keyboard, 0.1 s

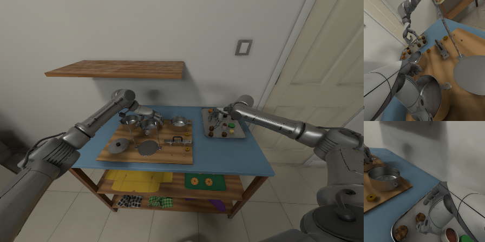R 196 495 605, -31 95 -10, -31 0 95, 32, tips 13 18 134, 16 84 135, 6 48 80, -11 44 71. L -200 489 578, -2 99 11, -98 0 -18, 104, tips 7 27 125, 25 -128 125, 6 -128 125, -11 -129 122. Base. Head -14 38. Camera 553, 0 62 79, 100 0 0

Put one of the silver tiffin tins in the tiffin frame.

R> x1 L> f5 thumb -1 1 0 index 0 1 1 middle 0 1 1 ring 0 1 1
